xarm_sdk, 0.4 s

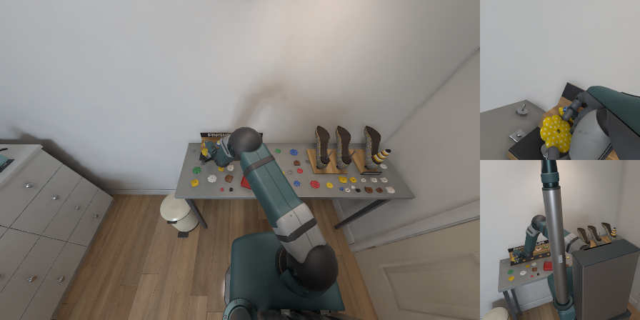R 658 391 43, 28 45 -85, 91 17 39, 29, tips 16 17 107, 16 78 108, 7 44 68. Base. Camera 15 174 802, 61 1 -79, 1 -100 0
arm.set_servo_cartesian([658.5, 390.7, 43.1, 155.3, -21.3, 109.8])
arm.set_gripper_position(257)
arm.move_thumb(15.9, 16.8, 107.1)
arm.move_index(15.9, 77.7, 107.8)
arm.move_middle(6.6, 43.8, 67.6)
base.move(0.0, 0.0, 0.0)

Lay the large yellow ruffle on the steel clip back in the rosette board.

arm.set_servo_cartesian([657.1, 390.1, 36.6, 155.3, -21.5, 109.9])
arm.set_gripper_position(223)
arm.move_thumb(15.3, 19.1, 106.7)
arm.move_index(16.2, 74.7, 107.3)
arm.move_middle(6.6, 43.8, 67.2)
base.move(-0.1, 0.0, 0.0)
